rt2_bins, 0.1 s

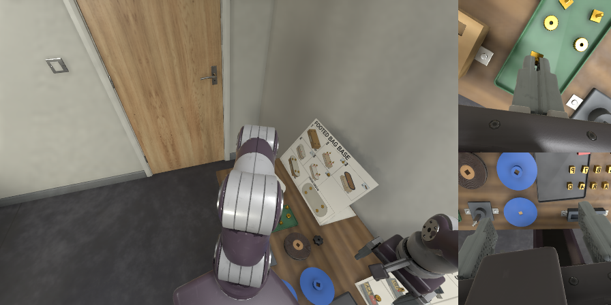R 349 32 341, 0 0 -100, 0 -100 0, 94. L 265 400 83, 29 7 -96, 21 -98 0, 3. Base. Head 65 46. Camera -25 74 891, 29 63 -72, 90 -43 0

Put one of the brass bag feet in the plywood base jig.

0 128 128 128 128 128 128 0 126 144 129 128 128 116 255 128 128 128 128 128
